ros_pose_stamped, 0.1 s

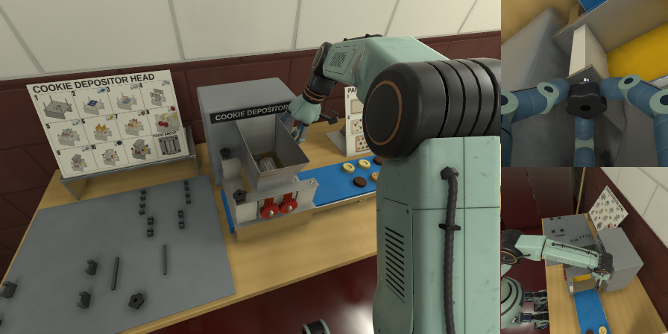R 567 -103 1011, 17 23 -96, -45 88 13, 29, tips 0 -23 146, 21 12 146, -18 11 146. Base. Camera 55 186 1437, 68 -21 -70, -29 -96 0
pose: {position: {x: 0.5666, y: -0.1028, z: 1.0105}, orientation: {x: -0.224, y: 0.964, z: 0.095, w: 0.109}}
gripper: {position: 0.0290}
thumb: {thumb_x: 0.0000, thumb_y: -0.0226, thumb_z: 0.1464}
index: {index_x: 0.0209, index_y: 0.0115, index_z: 0.1459}
middle: {middle_x: -0.0183, middle_y: 0.0105, middle_z: 0.1461}
base: {forward: 0.0000, left: 0.0000, turn_left: 0.000}

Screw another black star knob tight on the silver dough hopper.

pose: {position: {x: 0.5666, y: -0.1028, z: 1.0115}, orientation: {x: -0.224, y: 0.964, z: 0.095, w: 0.108}}
gripper: {position: 0.0144}
thumb: {thumb_x: 0.0000, thumb_y: -0.0085, thumb_z: 0.1403}
index: {index_x: 0.0060, index_y: 0.0005, index_z: 0.1379}
middle: {middle_x: -0.0035, middle_y: 0.0014, middle_z: 0.1391}
base: {forward: 0.0000, left: 0.0002, turn_left: 0.000}
